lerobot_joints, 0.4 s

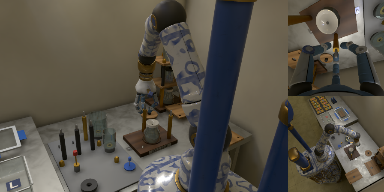R joints -9 29 -26 105 17 49 -63, 501 -87 142, 1 0 -100, 78 62 1, 29, tips 0 -23 146, 19 11 147, -19 11 146. Torso joints 518. Base. Camera -299 462 676, 75 -51 -43, -55 -84 3
{"j1.pos": -9.3, "j2.pos": 28.9, "j3.pos": -26.1, "j4.pos": 105.4, "j5.pos": 16.7, "j6.pos": 49.1, "j7.pos": -63.3, "grip.pos": 20, "thumb_x.pos": 0.0, "thumb_y.pos": -22.7, "thumb_z.pos": 146.3, "index_x.pos": 19.2, "index_y.pos": 11.1, "index_z.pos": 146.5, "middle_x.pos": -19.1, "middle_y.pos": 11.0, "middle_z.pos": 146.1, "t1.pos": 518.3, "forward.pos": 0.0, "left.pos": 0.0, "turn_left.pos": 0.0}

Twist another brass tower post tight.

{"j1.pos": -0.5, "j2.pos": 27.5, "j3.pos": -14.8, "j4.pos": 105.4, "j5.pos": 9.3, "j6.pos": 47.9, "j7.pos": -108.5, "grip.pos": 17, "thumb_x.pos": 0.0, "thumb_y.pos": -17.7, "thumb_z.pos": 146.3, "index_x.pos": 16.2, "index_y.pos": 9.6, "index_z.pos": 146.5, "middle_x.pos": -15.6, "middle_y.pos": 8.5, "middle_z.pos": 146.1, "t1.pos": 519.4, "forward.pos": -0.1, "left.pos": 0.2, "turn_left.pos": 0.0}
